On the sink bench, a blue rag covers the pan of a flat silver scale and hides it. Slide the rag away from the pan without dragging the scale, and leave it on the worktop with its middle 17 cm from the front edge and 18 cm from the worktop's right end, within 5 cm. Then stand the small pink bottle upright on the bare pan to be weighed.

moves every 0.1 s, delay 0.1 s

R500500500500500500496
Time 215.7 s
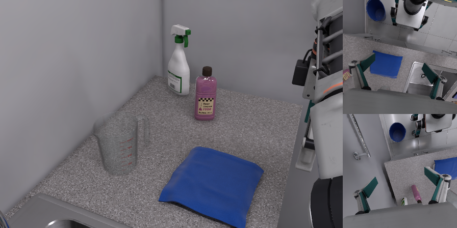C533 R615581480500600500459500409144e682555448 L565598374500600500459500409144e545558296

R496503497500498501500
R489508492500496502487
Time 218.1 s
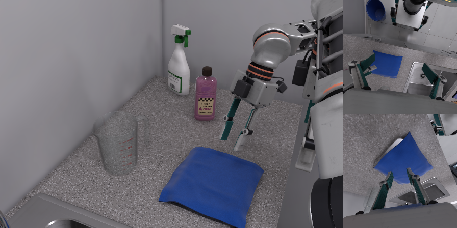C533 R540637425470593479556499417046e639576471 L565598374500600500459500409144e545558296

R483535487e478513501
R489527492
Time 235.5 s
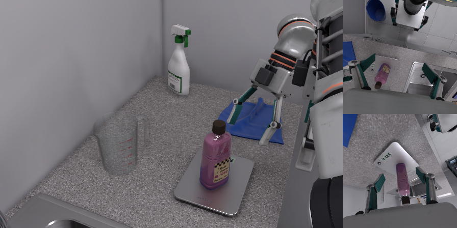C533 R552626426462589474556500417102e654580475 L565598374500600500459500409144e545558296

hold
R501500501
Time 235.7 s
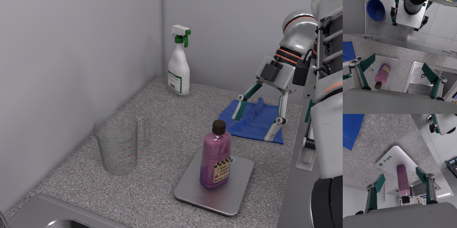C533 R555625428462589475556500417102e657581476 L566598374500600500459500409144e545558296

hold
hold
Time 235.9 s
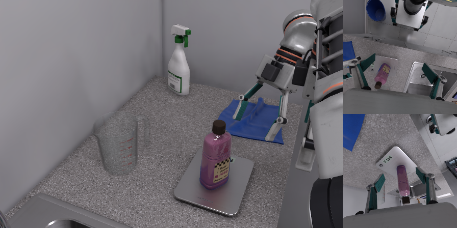C533 R555625428462589475556500417102e657581476 L565598374500600500459500409144e545558296

hold
hold
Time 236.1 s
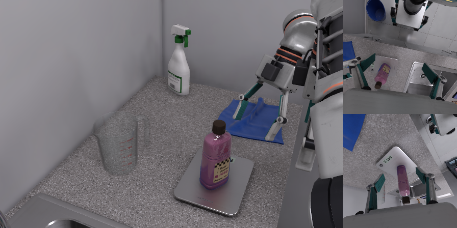C533 R555625428462589475556500417102e657580476 L565598374500600500459500409144e545558296

hold
hold
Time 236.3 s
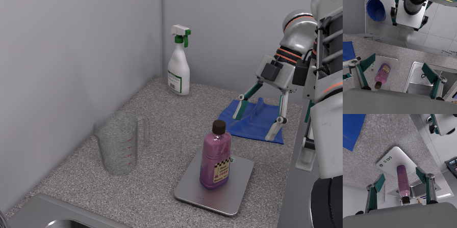C533 R555625428462589475556500417102e657580476 L565598374500600500459500409144e545558296

hold
hold
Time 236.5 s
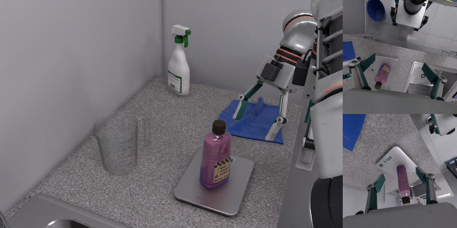C533 R555625428462589475556500417102e657580476 L565598374500600500459500409144e545558296

hold
hold
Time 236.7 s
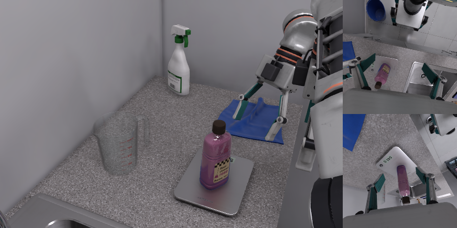C533 R555625428462589475556500417102e657580476 L565598374500600500459500409144e545558296

done
